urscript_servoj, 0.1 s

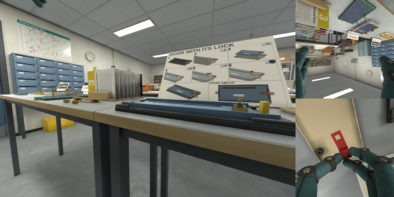R joints 121 62 -68 93 99 -94 -22, 562 -133 72, 10 9 -99, 14 99 10, 5, tips 0 -12 144, 12 16 146, -12 3 145. L joints 167 34 51 125 88 98 -14, 206 578 335, 65 58 -50, -63 78 8, 126, tips 0 75 145, 12 -74 147, -12 -74 147. Torso joints 355. Base. Camera 166 53 60, 81 58 -9, 58 -81 0
servoj([2.1058, 1.0787, -1.1855, 1.6243, 1.7296, -1.6345, -0.3832]) # right
rq_move(246) # right
set_thumb([0.000, -0.012, 0.144]) # right
set_index([0.012, 0.016, 0.146]) # right
set_middle([-0.012, 0.003, 0.145]) # right
servoj([2.9188, 0.5927, 0.8891, 2.1884, 1.5399, 1.7112, -0.2527]) # left
rq_move(0) # left
set_thumb([0.000, 0.075, 0.145]) # left
set_index([0.012, -0.074, 0.147]) # left
set_middle([-0.012, -0.074, 0.147]) # left
set_torso([0.355])
set_base([0.000, 0.000, 0.0000])

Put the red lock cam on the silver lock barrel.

servoj([2.1377, 1.1022, -1.1836, 1.7401, 1.7084, -1.6026, -0.0128]) # right
rq_move(255) # right
set_thumb([0.000, -0.005, 0.141]) # right
set_index([0.012, 0.005, 0.142]) # right
set_middle([-0.012, 0.002, 0.144]) # right
servoj([2.9177, 0.5922, 0.8899, 2.1898, 1.5401, 1.7109, -0.2535]) # left
set_base([0.000, 0.000, 0.0003])
